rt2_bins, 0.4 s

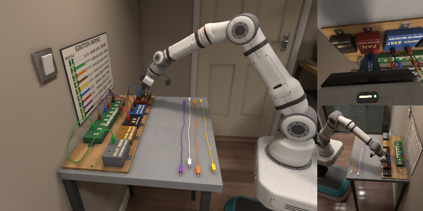R 760 -64 924, 55 14 -82, -26 97 0, 11. Base. Camera 279 785 1350, 36 -81 -46, -92 -39 -4

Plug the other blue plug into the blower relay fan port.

0 128 128 114 127 133 128 255 128 128 128
